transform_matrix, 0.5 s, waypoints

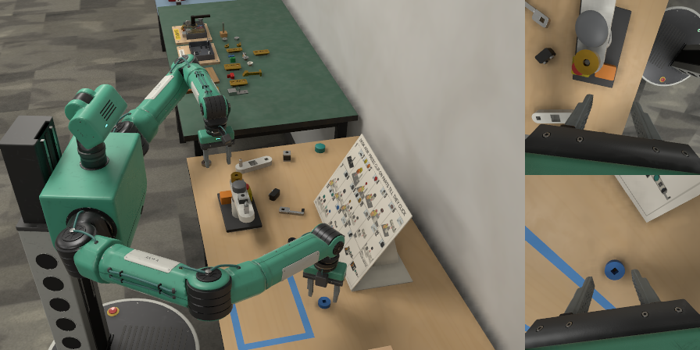R 705 -179 42, 0 1 -100, 96 -27 0, 60. L 361 276 167, 0 0 -100, -95 -32 0, 62. Base. Camera 607 -1343 1325, -5 80 -60, 100 5 -1
right matrix: 0.270 0.963 0.005 0.705 0.963 -0.270 0.005 -0.179 0.006 0.003 -1.000 0.042; gripper: 0.060
left matrix: 0.316 -0.949 -0.002 0.361 -0.949 -0.316 -0.004 0.276 0.003 0.003 -1.000 0.167; gripper: 0.062
base: 0.000 0.000 0.000

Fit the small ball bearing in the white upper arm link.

right matrix: 0.270 0.963 0.004 0.705 0.963 -0.270 0.006 -0.179 0.007 0.002 -1.000 0.042
left matrix: 0.088 -0.996 0.002 0.320 -0.996 -0.088 0.002 0.438 -0.002 -0.003 -1.000 0.074
